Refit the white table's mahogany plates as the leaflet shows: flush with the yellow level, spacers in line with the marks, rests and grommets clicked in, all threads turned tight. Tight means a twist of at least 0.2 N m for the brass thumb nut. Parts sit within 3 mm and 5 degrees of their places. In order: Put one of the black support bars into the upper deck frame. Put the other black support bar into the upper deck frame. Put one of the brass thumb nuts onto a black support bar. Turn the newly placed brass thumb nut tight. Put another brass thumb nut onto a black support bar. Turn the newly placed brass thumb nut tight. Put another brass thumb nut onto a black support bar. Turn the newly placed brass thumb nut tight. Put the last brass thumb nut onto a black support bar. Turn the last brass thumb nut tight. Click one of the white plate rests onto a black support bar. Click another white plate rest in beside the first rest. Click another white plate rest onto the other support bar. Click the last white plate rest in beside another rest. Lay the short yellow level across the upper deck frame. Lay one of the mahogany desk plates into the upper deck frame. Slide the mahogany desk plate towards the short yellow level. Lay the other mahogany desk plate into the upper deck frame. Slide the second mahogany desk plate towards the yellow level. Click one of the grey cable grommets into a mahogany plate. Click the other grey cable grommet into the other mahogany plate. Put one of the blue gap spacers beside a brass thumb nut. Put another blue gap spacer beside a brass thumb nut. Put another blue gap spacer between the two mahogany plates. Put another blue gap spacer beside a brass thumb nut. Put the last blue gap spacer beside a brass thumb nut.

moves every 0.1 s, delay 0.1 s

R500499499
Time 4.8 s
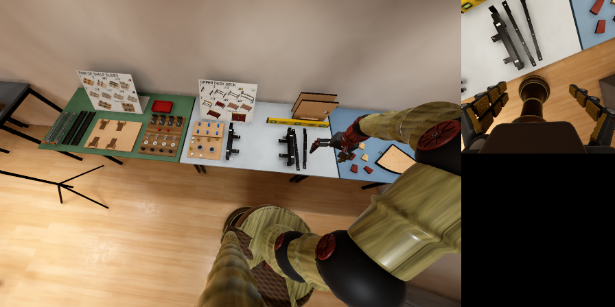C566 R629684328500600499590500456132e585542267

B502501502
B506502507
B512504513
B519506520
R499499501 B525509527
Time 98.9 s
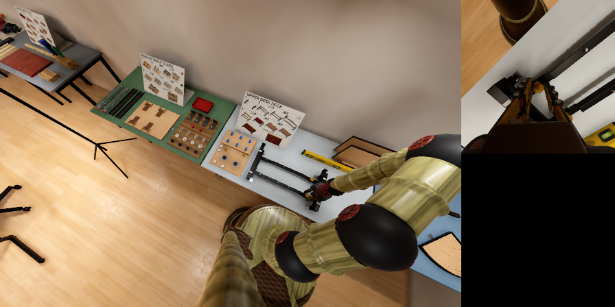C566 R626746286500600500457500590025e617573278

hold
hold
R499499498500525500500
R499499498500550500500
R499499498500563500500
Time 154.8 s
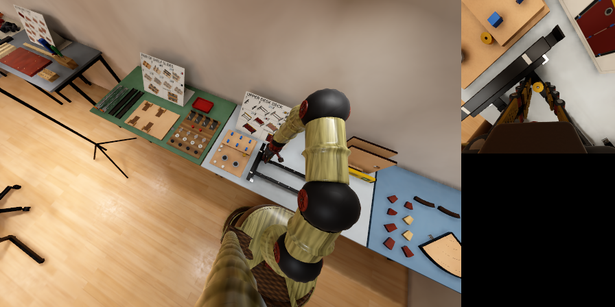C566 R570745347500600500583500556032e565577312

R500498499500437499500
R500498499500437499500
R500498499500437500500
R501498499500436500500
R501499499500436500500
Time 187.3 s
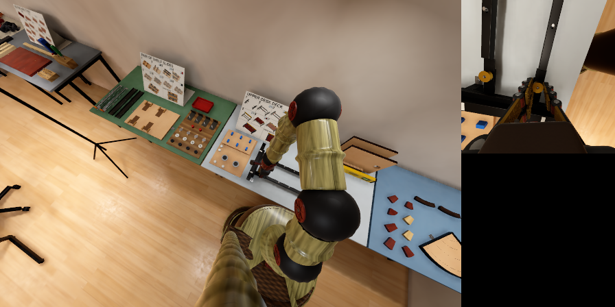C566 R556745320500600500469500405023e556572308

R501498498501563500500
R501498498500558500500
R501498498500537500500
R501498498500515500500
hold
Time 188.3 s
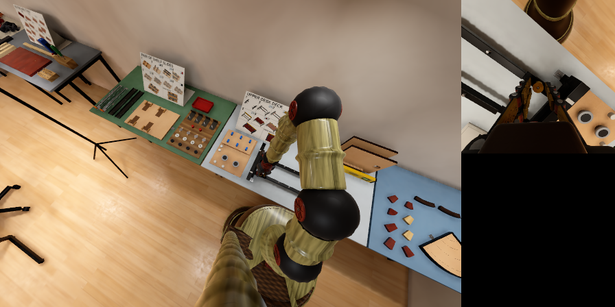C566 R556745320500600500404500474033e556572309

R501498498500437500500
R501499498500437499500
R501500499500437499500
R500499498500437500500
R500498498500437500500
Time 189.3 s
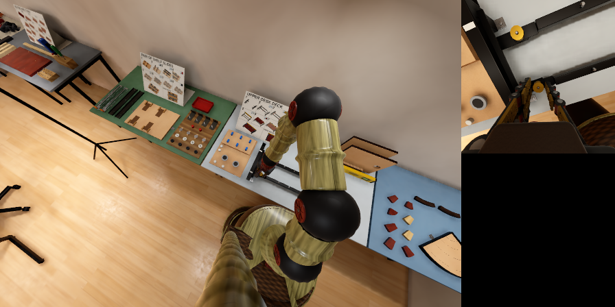C566 R556745320500600500580500439033e556572308

R500499498500438500500
R500499498500438499500
R500499498500437499500
R500499498500438500500
R501499499500447500500
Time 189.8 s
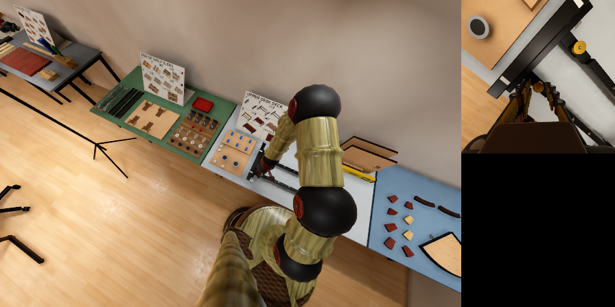C566 R556745320500600500589500545033e556571310

R501499498501456500500
R500499498500460500500
R500499498500453500500
R500498500500445499500
R501498499501439499500
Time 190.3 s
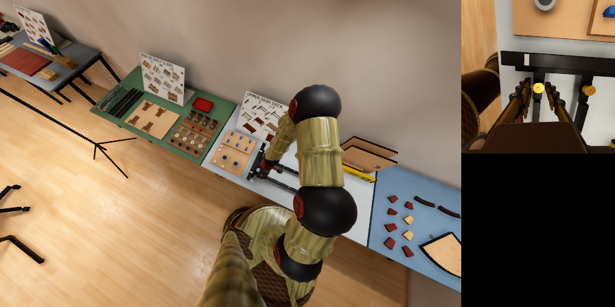C566 R556745320500600500524500597033e556572310

R500498498501438499500
R500498498500437500500
R500499499500437500467
R501499499500437499500
R501499498500439499500
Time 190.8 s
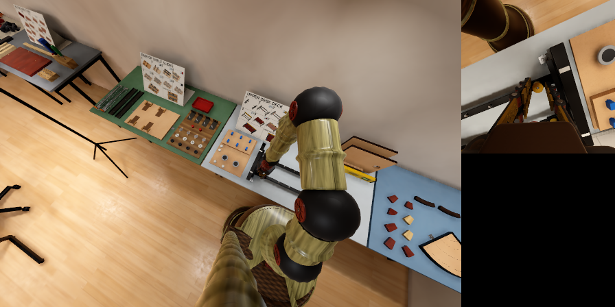C566 R556745320500600500423500564033e556572308

R500498497500458500500
R500499497500482500500
hold
R500499498500500500500
hold
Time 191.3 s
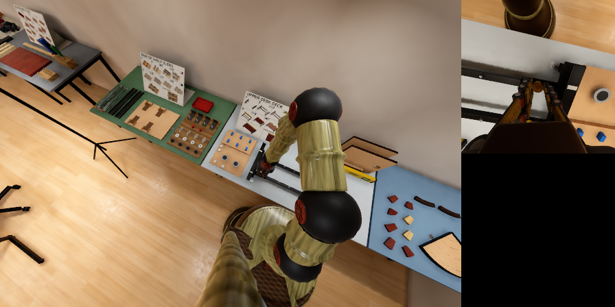C566 R556745320500600500402500520024e556572308

hold
R501499498500525500500
R501499498500550500500
R501499498501563500500
R500499498501563501500
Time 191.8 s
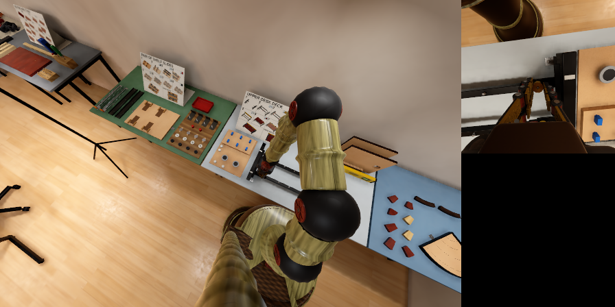C566 R556745320500600500420500560023e556572308

R500499498500563501500
R500499498500561501500
R500499498500552500500
R500499498501542500500
R500499498501537500500
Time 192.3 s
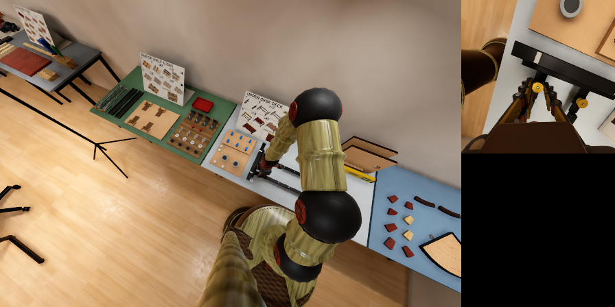C566 R556745320500600500511500599023e556572308

R500499498501542501500
R500499498500551501500
R500499498500559501500
R500499498500562500500
R500499498500563500500
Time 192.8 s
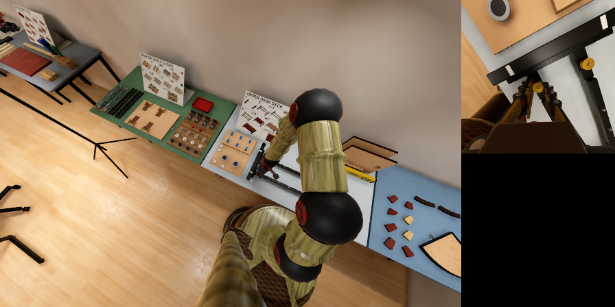C566 R556745320500600500583500555023e556572307

R499499498500563501500
R499499498500563501500
R500499498500563501500
R500499498500562501500
R500499499501562501500
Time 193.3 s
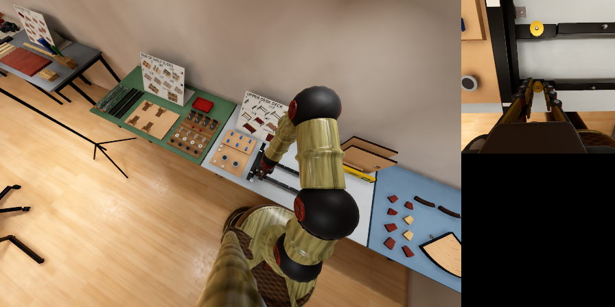C566 R556745320501600500586499448023e556572309

R500499499501563501500
R500499499501563501500
R500498499501563501500
R500498499501563501500
R500498499501563501500
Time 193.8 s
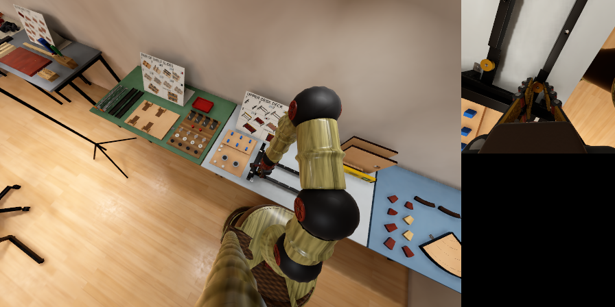C566 R556745320500600500491500400023e556572309

R500498499501562500500
R500498499501562500510
R501498499501563500509
R501498498501550500500
R501498498500526500500
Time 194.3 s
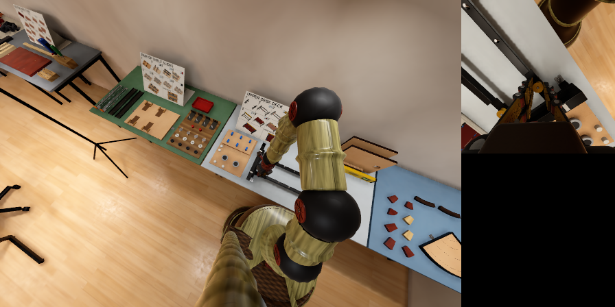C566 R556745320500600500407500464024e556572308

hold
hold
hold
hold
R500499498
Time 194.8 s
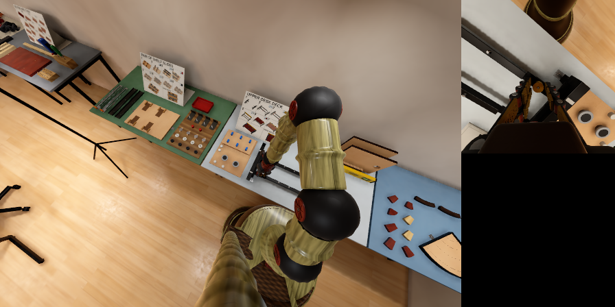C566 R556745320500600500403500476032e556572308

hold
hold
hold
R501499498501475500500
R500499498501450500500
R500498498500437500500
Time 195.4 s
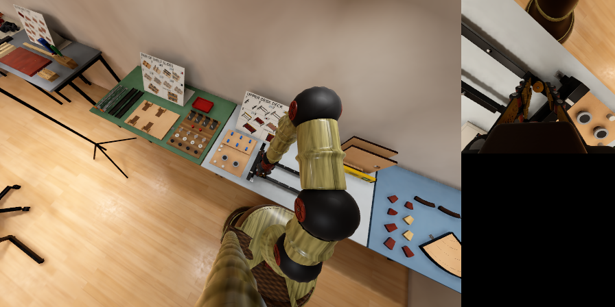C566 R556745320500600500406500465032e556572308

R500498498500437499500
R501499499500437499500
R501500498500437500500
R501499498500438500500
R500499497500438500500
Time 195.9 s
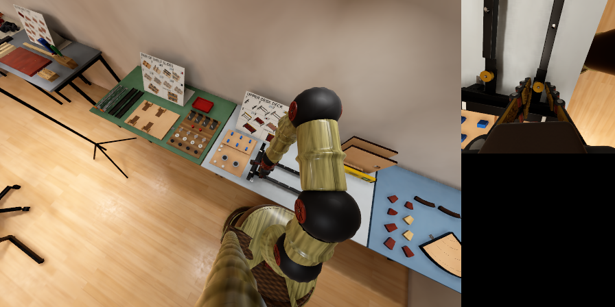C566 R556745321500600500491500400032e556572308

R500499498500437499500
R500499498500437499500
R500499498500437500500
R501499498500438500500
R501499498500438500500
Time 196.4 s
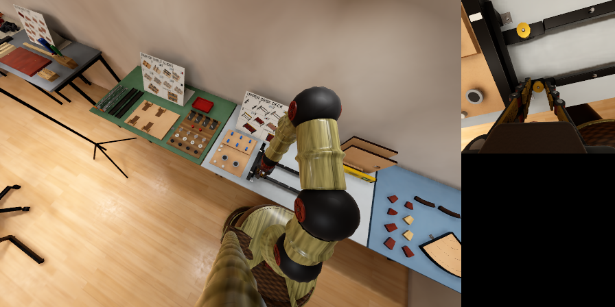C566 R556745320500600500586500449032e556572308

R500499498500438500500
R500499498500438500500
R500499498501439499500
R501498499501439500500
R501498499500438500500
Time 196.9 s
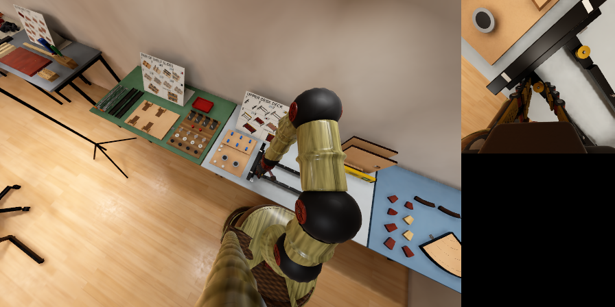C566 R556745320500600500584500554032e556572308

R501499499500438499500
R500499499500438499500
R500498498500438499500
R500498498500437500500
R500499499500437500500
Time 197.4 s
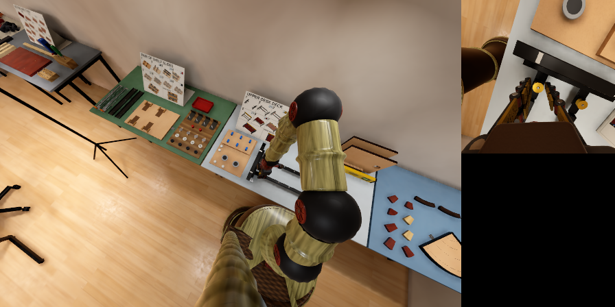C566 R556745320500600500490500599032e556572308

R500499498500437500468
R500499498501438500500
R501498498501440500500
R501498498500460499500
R500499498500483499500
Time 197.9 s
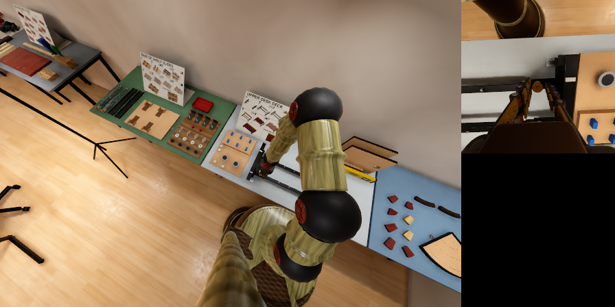C566 R556745320500600500406500535032e556572308

R500500498
hold
hold
hold
R500500498500526501500
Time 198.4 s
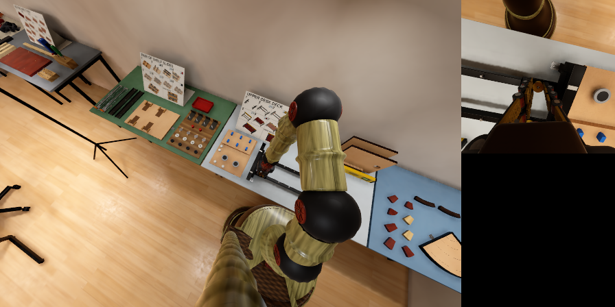C566 R556745320501600500402501520024e556572308

R500500498500551501500
R500499498501563501500
R500499498501564501500
R500499498501564501500
R500499498501564501500
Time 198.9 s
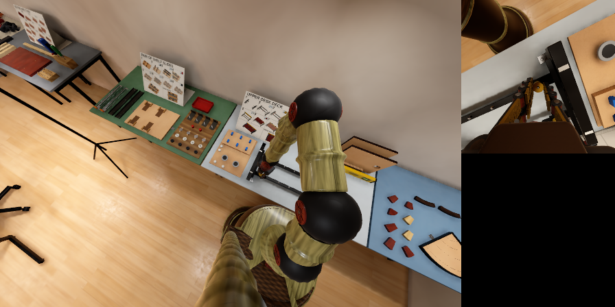C566 R556745320501600500444500583023e556572307

R500499498501564501500
R500499498501563501500
R500499498501563501500
R500499498501561501500
R500499498501553501500
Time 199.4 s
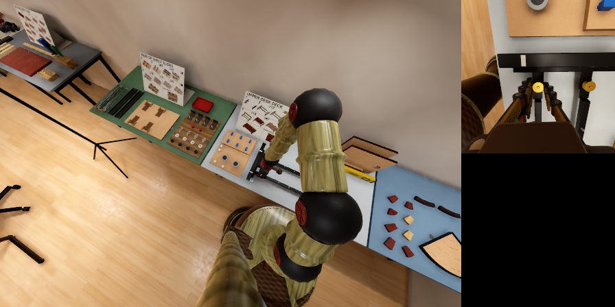C566 R556745320500600500551500586023e556572307

R500499499501544500500
R500499498500539500500
R500499498500545500500
R500499498500554500500
R500499498500560501500
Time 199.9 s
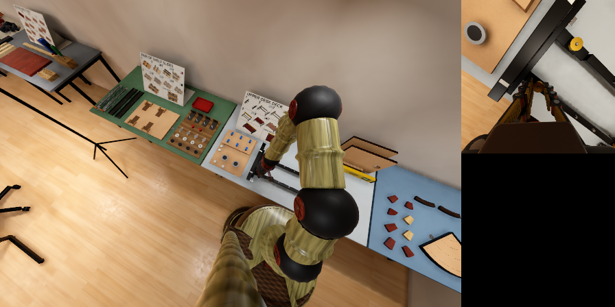C566 R556745320500600500598500518023e556571309

R500499498500562501500
R500499498500563501500
R500499498500563501500
R500499498501563501500
R500499498501563501500
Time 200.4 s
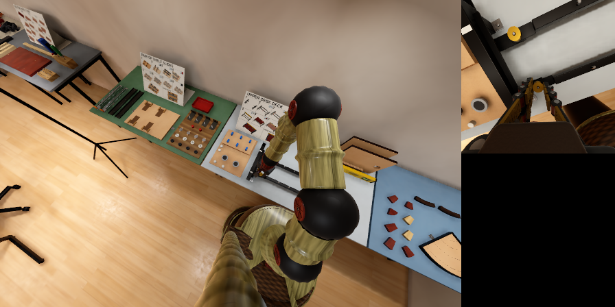C566 R556745320501600500561499420023e556572309

R500499498501563501500
R500499498501562501500
R500499498501562501500
R500499498501563501510
R500499498500563501509
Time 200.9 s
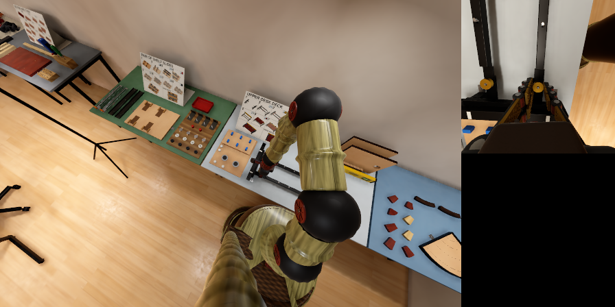C566 R556745320500600500455500411023e556572308

R500499498500562501500
R500499498500545500500
R501498498501521500500
hold
hold
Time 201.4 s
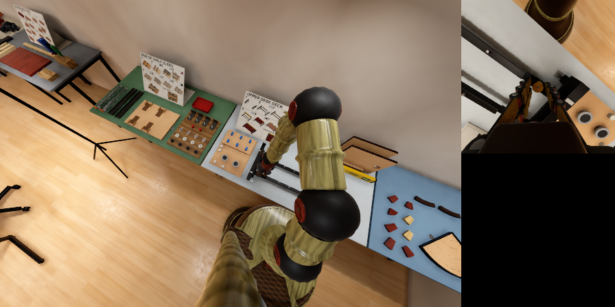C566 R556745320500600500403500476032e556572308

hold
hold
hold
R500499498500477500500
R500499498500454500500
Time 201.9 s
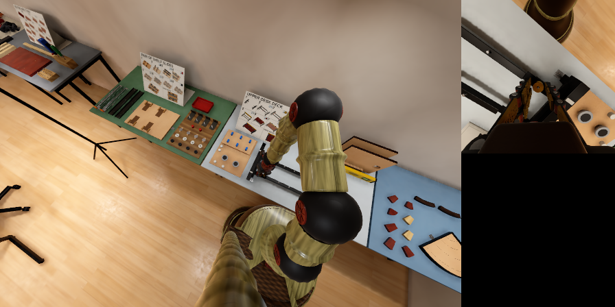C566 R556745320500600500403500476032e556572307

R500499498500442499500
R501499499500442499500
R500499498500442500500
R501499498500442500500
R501499497500442500500
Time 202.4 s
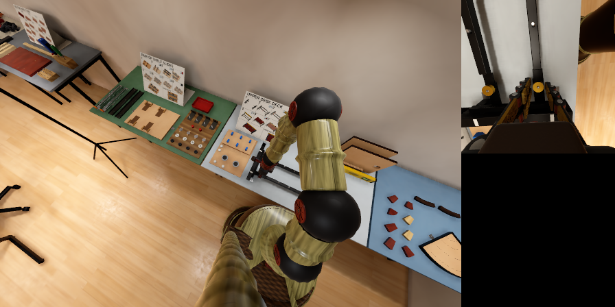C566 R556745321500600500462500408032e556572308

R501498499500442500500
R500499499500442500500
R500499498500442499500
R500500497500442499500
R500499498500442500500
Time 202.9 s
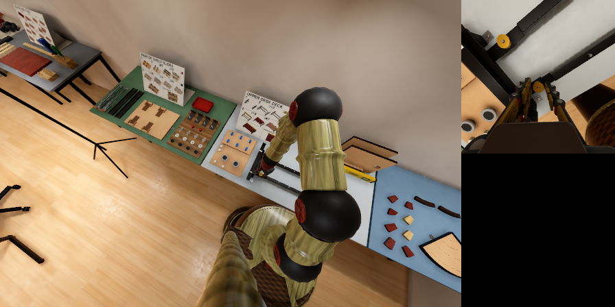C566 R556745320500600500560500420032e556572308

R500499498500443500500
R501498498500444500500
R500499497500448500500
R501499499500452500500
R500499498500452500500
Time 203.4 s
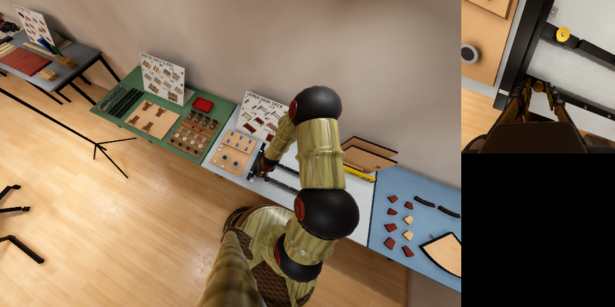C566 R556745320500600500600500508032e556572309

R501499499501448500500
R500499498501445500500
R500498498500443499500
R500498499500442499500
R501498499500442499500
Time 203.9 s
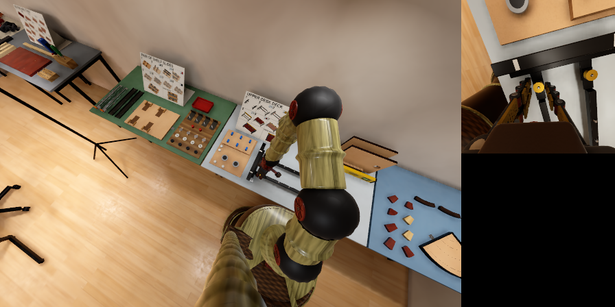C566 R556745320500600500553500585032e556572308

R501499498500443500500
R500499499500442500500
R500499499500442500468
R500499498501442500500
R500498498501453500500
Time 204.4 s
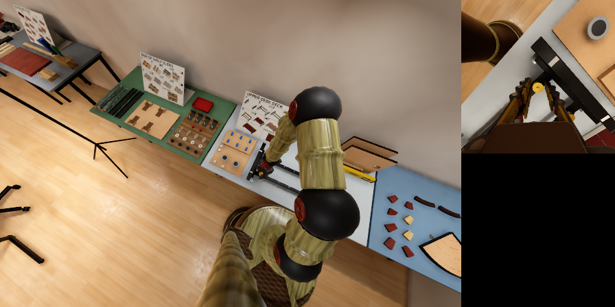C566 R556745320500600500453500588032e556572309

R501498497500474500500
hold
R501500498500500500500
hold
hold
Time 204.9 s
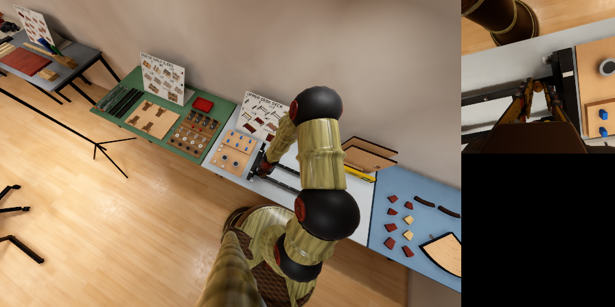C566 R556745320500600500420500560024e557572308

hold
R500499498500525500500
R500499498500549500500
R500499498500561500500
R500499498500562500500
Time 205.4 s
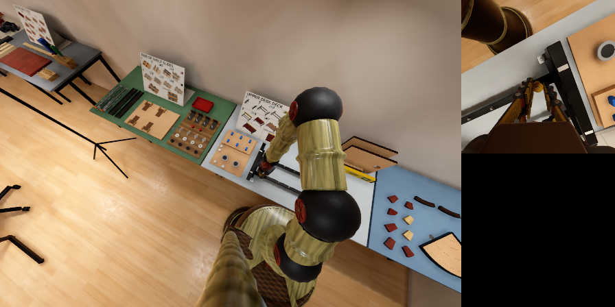C566 R556745320500600500435500576023e556572308

R500499498500562500500
R500499498500562501500
R500499498500562501500
R500499498500560501500
R500499498500552500500
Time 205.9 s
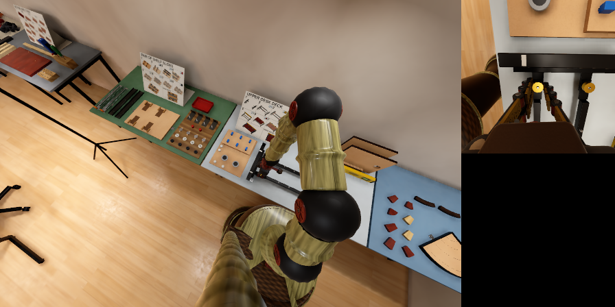C566 R556745320500600500549500587023e556572308

R500499498500544500500
R500499498501540500500
R500499498501546500500
R500499498500554500500
R499499498500560501500
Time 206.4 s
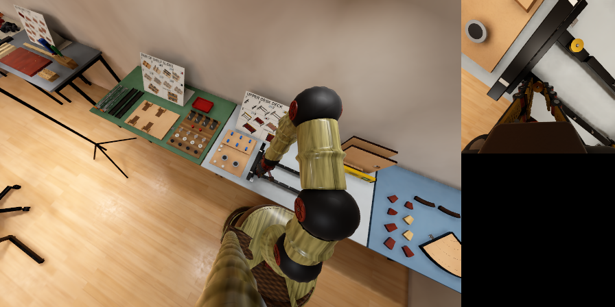C566 R556745321500600501598500521023e556572309

R499499498500562501500
R500499499500562501500
R501499500500562501500
R501499499501563501500
R501499499501564500500
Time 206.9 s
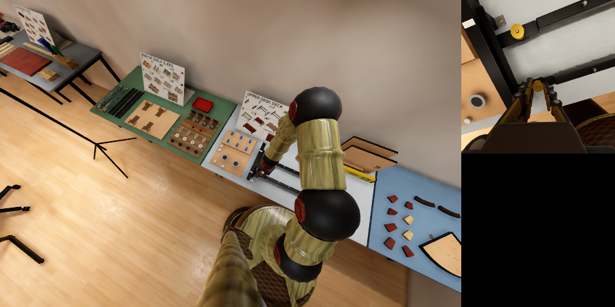C566 R556745320500600500566500425024e556572308

R500498499500563500500
R500498499500563500500
R501499498501563500500
R501499498501562501500
R500498499501543501500
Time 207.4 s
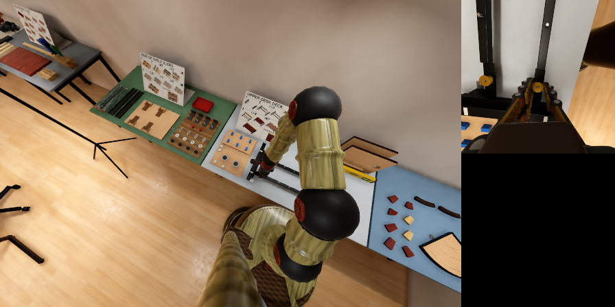C566 R556745320501600500462500408024e556572308

R501498498500520500500
hold
hold
R501499497501515500500
R501499497500527500500
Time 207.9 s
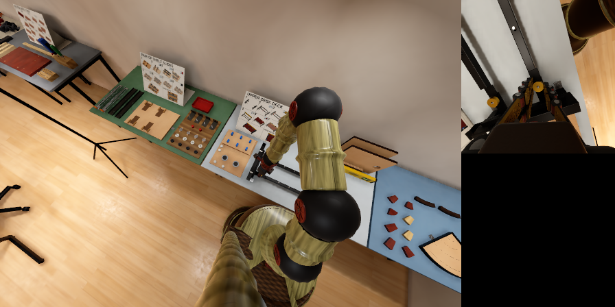C566 R556745320500600500430500429023e556572308

R501499497500523500500
R500499499500510500500
hold
hold
R501499499501501500510
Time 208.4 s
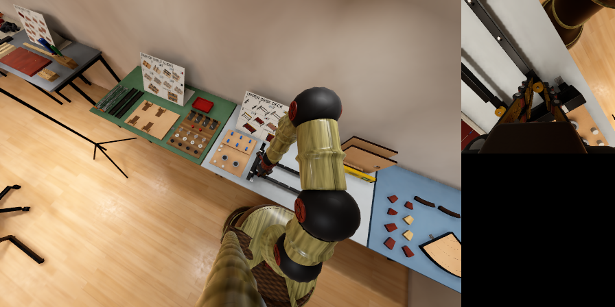C566 R556745320500600500414500449023e556572308

R501499499501501500509
hold
hold
hold
R500498498500500500500
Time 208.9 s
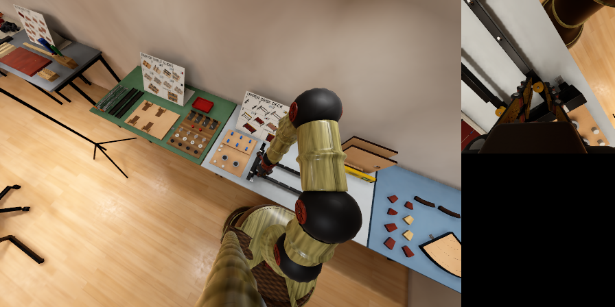C566 R556745320500600500414500450031e556572308

hold
hold
hold
hold
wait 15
R500490498500499500500
